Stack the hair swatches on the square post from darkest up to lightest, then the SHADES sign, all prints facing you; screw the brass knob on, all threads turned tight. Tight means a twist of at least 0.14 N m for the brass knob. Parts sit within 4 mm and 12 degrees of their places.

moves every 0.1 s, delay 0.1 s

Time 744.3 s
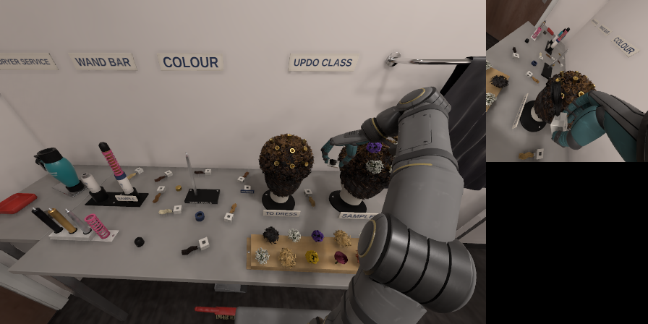C535 R575573355502599510416496555025t513520604i518558605m503559605e557556278

R429447506495529495500
R423460509498533493500
R420472511500536491500
R421485513502539489500
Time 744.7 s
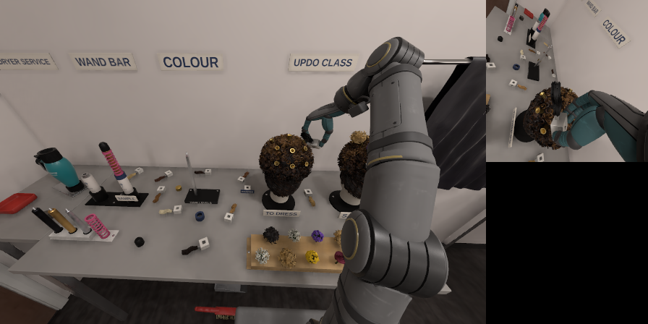C535 R553555356510600499437507578025t513520604i518558605m503559605e552556281

R424496513503540487500
R431505511504540486500
R440512508505539486500
R453516505505534487500
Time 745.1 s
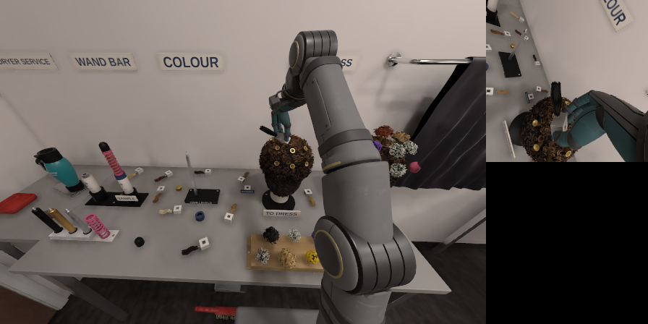C535 R531553360522597494475512596025t513520604i518558605m503559605e543556280

R466516503504527489500
R480512501503518493500
hold
hold
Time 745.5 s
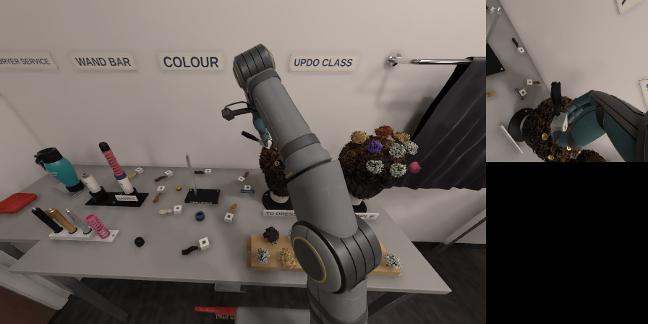C535 R520558360531595490503509600025t513520604i518558605m503559605e535557282

hold
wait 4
R501500501
R501501501
hold
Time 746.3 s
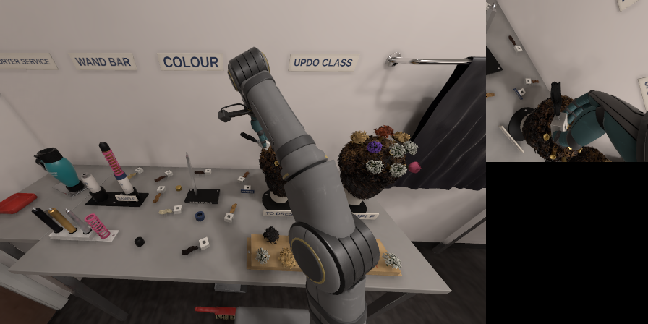C535 R520558360531595490505509599025t513520604i518558605m503559605e535557282

hold
hold
hold
B500502500
B500508500
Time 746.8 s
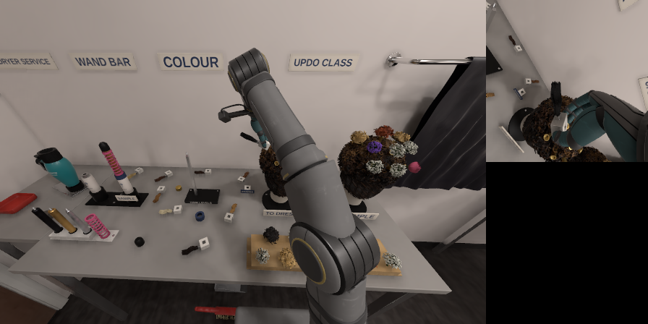C535 R520559360531595490505509599025t513520604i518558605m503559605e535557282

B500518500
B500528500
B500537500
B501545500
